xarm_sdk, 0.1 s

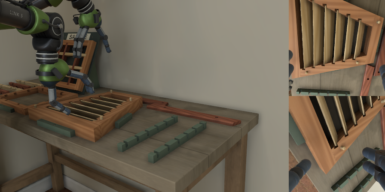R 221 -200 124, 55 -11 -83, 81 -19 56, 78, tips 0 -48 146, 12 46 147, -12 47 147. L 394 -70 247, 0 0 -100, 100 3 0, 126, tips 0 75 145, 12 -74 147, -12 -74 147. Base. Camera -245 -926 356, 70 66 -27, 68 -73 -5
right.set_servo_cartesian([220.8, -200.2, 124.1, 146.1, -0.5, 77.5])
right.set_gripper_position(525)
right.move_thumb(0.0, -48.3, 145.6)
right.move_index(11.5, 46.5, 146.7)
right.move_middle(-11.5, 47.0, 146.8)
left.set_servo_cartesian([394.2, -69.9, 246.6, 179.8, -0.1, 91.8])
left.set_gripper_position(850)
left.move_thumb(0.0, 75.2, 145.4)
left.move_index(11.5, -74.1, 146.5)
left.move_middle(-11.5, -74.1, 146.5)
base.move(0.0, 0.0, 0.0)

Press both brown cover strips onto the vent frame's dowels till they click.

right.set_servo_cartesian([220.4, -200.4, 123.9, 146.1, -0.5, 77.5])
right.set_gripper_position(529)
right.move_thumb(0.0, -48.9, 145.6)
right.move_index(11.5, 46.8, 146.7)
right.move_middle(-11.5, 47.3, 146.8)
left.set_servo_cartesian([393.7, -70.1, 246.4, 179.7, -0.1, 91.8])
base.move(15.4, -21.0, -6.1)
